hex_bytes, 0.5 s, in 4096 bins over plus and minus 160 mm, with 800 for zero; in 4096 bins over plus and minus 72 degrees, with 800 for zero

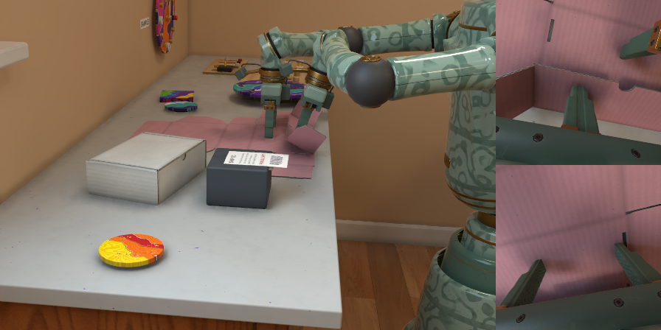R 70 420 1534, 0 100 0, 11 0 99, 96. L 132 397 1418, -30 95 1, 10 1 100, 0. Base. Camera 1285, 1 32 95, 100 -3 0

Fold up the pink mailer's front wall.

8008008008008008002095F18055FC800800800FFF800800800
